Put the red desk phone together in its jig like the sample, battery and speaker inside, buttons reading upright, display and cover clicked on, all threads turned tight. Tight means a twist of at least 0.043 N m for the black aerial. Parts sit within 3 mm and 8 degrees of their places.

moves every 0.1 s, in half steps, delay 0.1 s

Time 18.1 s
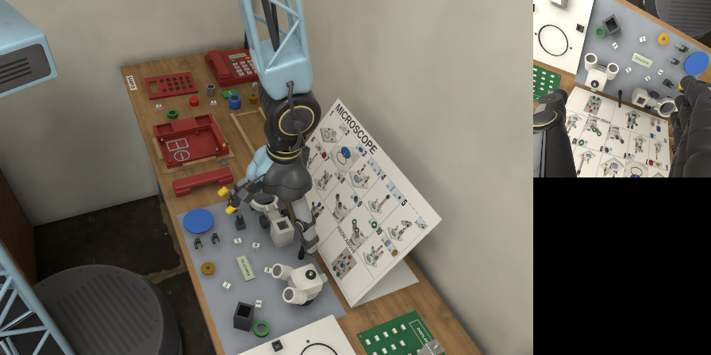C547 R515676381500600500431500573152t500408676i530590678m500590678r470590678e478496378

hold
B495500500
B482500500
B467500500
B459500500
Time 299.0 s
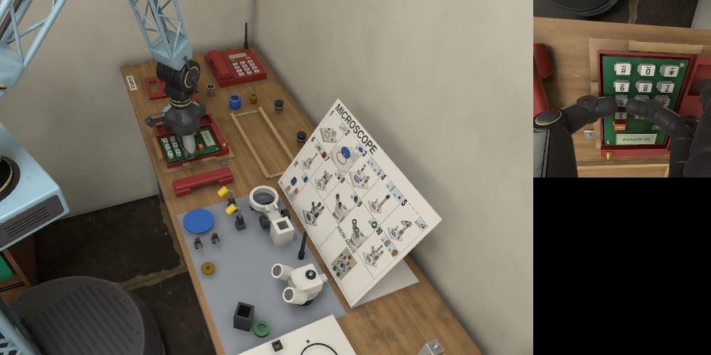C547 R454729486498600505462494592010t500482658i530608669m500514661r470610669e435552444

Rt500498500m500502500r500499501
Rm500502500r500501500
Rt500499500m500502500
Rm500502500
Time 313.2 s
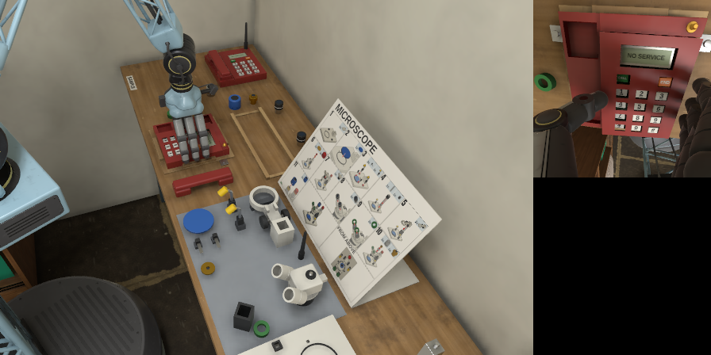C547 R454722498497600507539508408110t500470672i530603671m500603672r470602673e405551470

R511494476t500498500
R504498493494500498500t500495502i500500501r500501500
Rt500495502
Rt500495502
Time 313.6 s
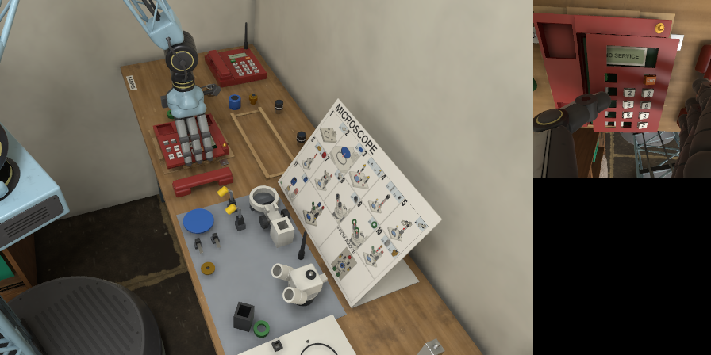C547 R457721493500600500538500408110t500470672i530604671m500603672r470603672e401552472

Rt500495502
Rt500494502r500499500
Rt500481506i500496502m500496502r500496502
Rt500462506i500492504m500492504r500492503
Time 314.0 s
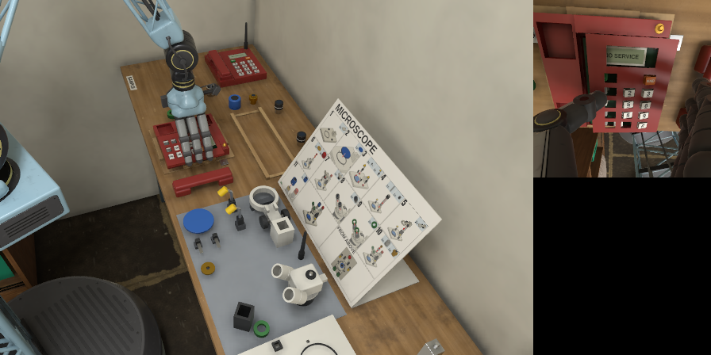C547 R456721494500600500538500408116t500464675i530603672m500603672r470603673e401552472

Rt500450501i500489505m500489505r500489504
Rt500461498i500490504m500491504r500491504
hold
Rt500486496
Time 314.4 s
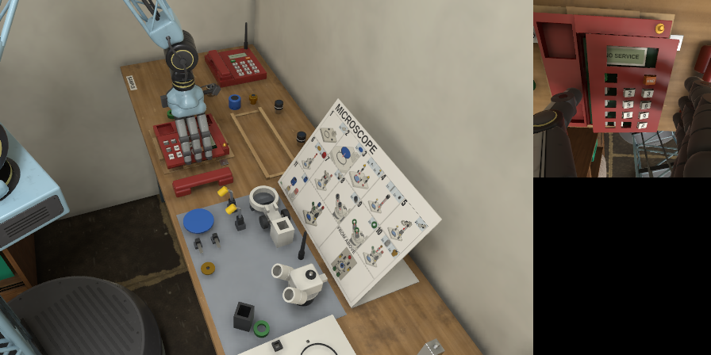C547 R456721494500600500538500408152t500418679i530592677m500592677r470592677e401552472

hold
hold
Rt500503499i500495500m500495500r500496500
Rt500507500i500492501m500492501r500492500
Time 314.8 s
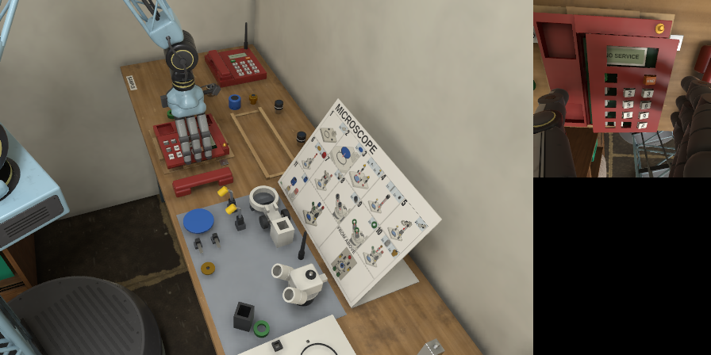C547 R456721494500600500538500408152t500408676i530590678m500591678r470591678e401552472

Rt500510500i500490500m500490500r500490500
Rt500511500i500490500m500490500r500490500
Rt500509500i500489500m500489500r500490500
Rt500507500i500489500m500489500r500490500
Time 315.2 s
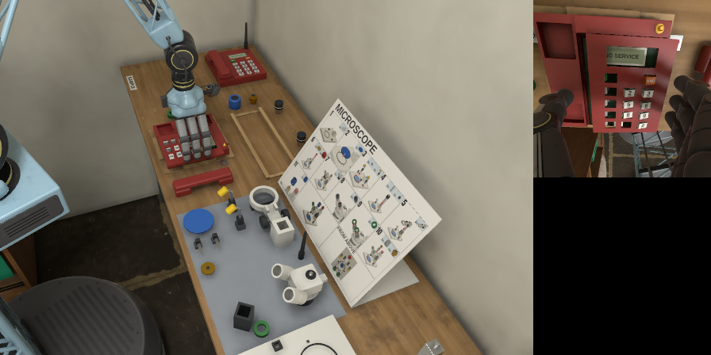C547 R456721494500600500538500408135t500420676i530578678m500578678r470578678e401552472

Rt500506500i500489500m500489500r500489500
Rt500506500i500489500m500489500r500489500
Rt500506499i500489500m500489500r500489500
Rt500507499i500488500m500489500r500489500
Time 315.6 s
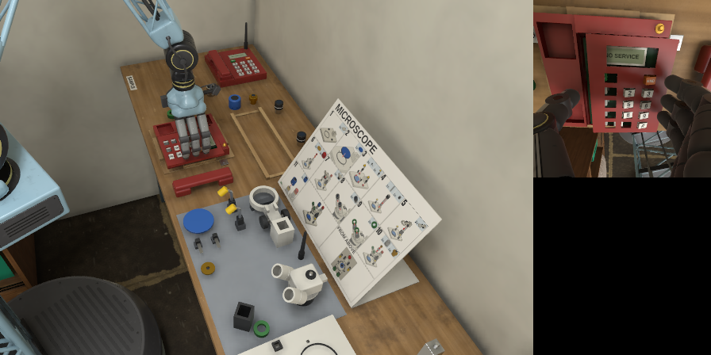C547 R456721494500600500538500408114t500427677i530564678m500565678r470565678e401552472

Rt500508499i500489500m500488500r500489500
Rt500509500i500495500m500495500r500495500
Rt500510500i500496500m500495500r500495500
Rt500510500r500497500
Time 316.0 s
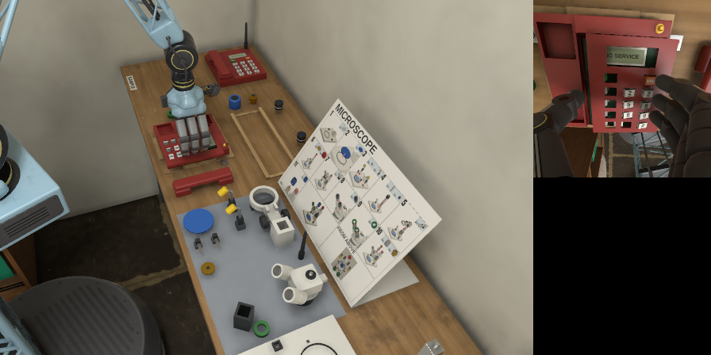C547 R456721494500600500538500408095t500436676i530554678m500554678r470555678e401552472

Rt500501500m500498500r500498500
Rt500513500i500491500m500491500r500491500
Rt500501500i500499500m500499500r500499500
Rt500503500i500501500
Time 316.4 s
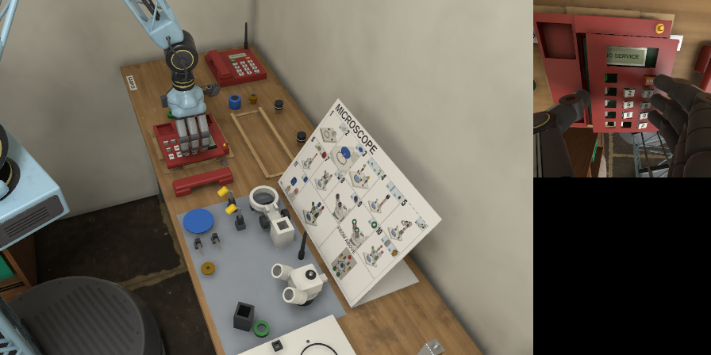C547 R456721494500600500538500408081t500445676i530549678m500549678r470550678e401552472

Rt500500499
Rt500501500
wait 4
R501502498
hold
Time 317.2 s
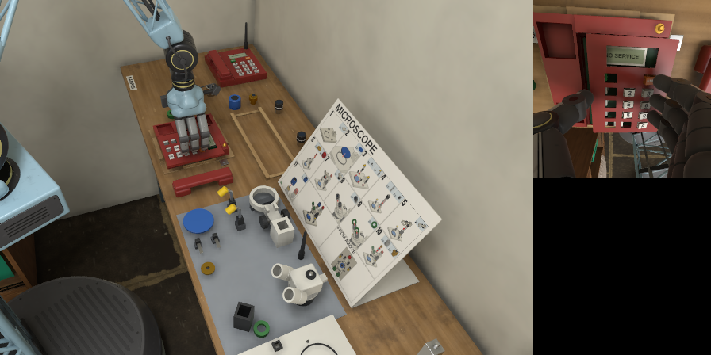C547 R456721494500600500538500408082t500446676i530551678m500551678r470551678e401552472

hold
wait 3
R498500499
hold
hold
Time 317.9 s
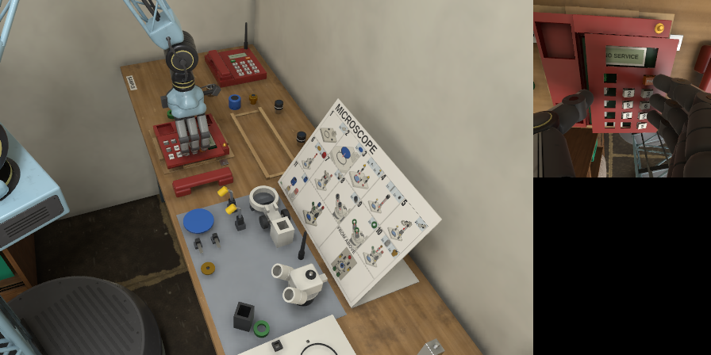C547 R456722493500600500538500408082t500446676i530551678m500551678r470551678e401552472

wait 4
R501502498
hold
hold
R500502500
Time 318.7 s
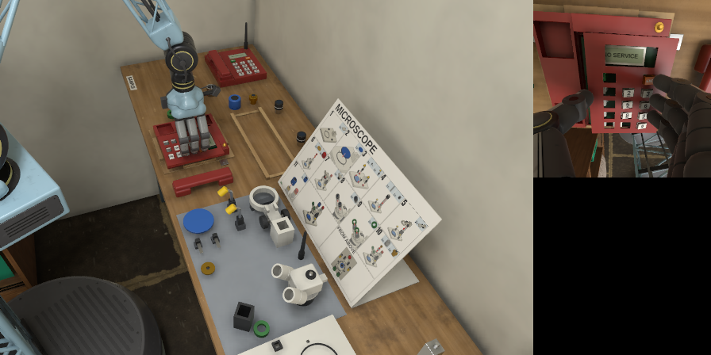C547 R456722493500600500538500408082t500446676i530551678m500551678r470551678e401552472

R500506500
R500508500
hold
hold
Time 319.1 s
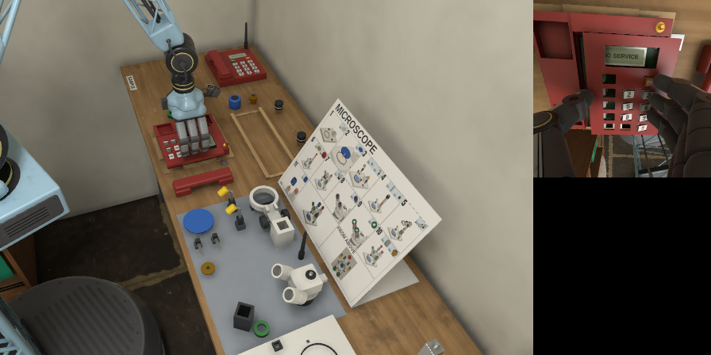C547 R456723493500600500538500408082t500446676i530551678m500551678r470552678e402552473

R500502500
R500508500
R500512500
R500516500
